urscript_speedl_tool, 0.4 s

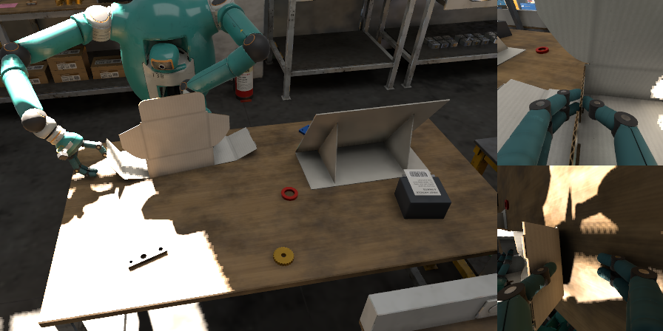R -501 863 990, 65 76 -3, -74 63 -22, 60, tips 0 -44 146, 12 33 147, -12 33 146. L -141 850 1091, 35 45 -82, -92 2 -38, 0, tips 0 9 145, 12 -4 146, -12 -5 147. Base. Camera 902, 0 66 75, 100 0 0

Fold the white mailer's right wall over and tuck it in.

speedl(in_tool([-0.005, -0.063, 0.023, 0.56, 0.00, 0.12]), a=5) # right
rq_move(143) # right
set_thumb([0.000, 0.017, 0.001]) # right
set_index([0.000, 0.000, 0.000]) # right
set_middle([0.000, 0.000, 0.000]) # right
speedl(in_tool([0.000, 0.000, 0.000, 0.00, 0.00, 0.00]), a=5) # left
rq_move(255) # left
set_thumb([0.000, 0.000, 0.000]) # left
set_index([0.000, 0.000, 0.000]) # left
set_middle([0.000, 0.000, 0.000]) # left
set_base([0.000, 0.000, 0.000])
